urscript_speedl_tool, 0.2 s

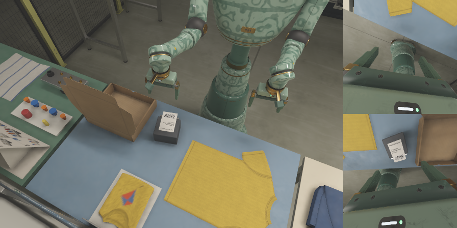R -55 763 622, 0 100 0, -96 0 28, 110. L 386 824 588, 0 100 0, -96 0 28, 110. Base. Camera 1060, -2 83 56, 100 3 0

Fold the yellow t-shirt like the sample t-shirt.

speedl(in_tool([0.000, 0.000, 0.000, 0.00, 0.00, 0.00]), a=5) # right
rq_move(0) # right
speedl(in_tool([0.000, 0.000, 0.000, 0.00, 0.00, 0.00]), a=5) # left
rq_move(0) # left
set_base([0.129, 0.144, -0.21])
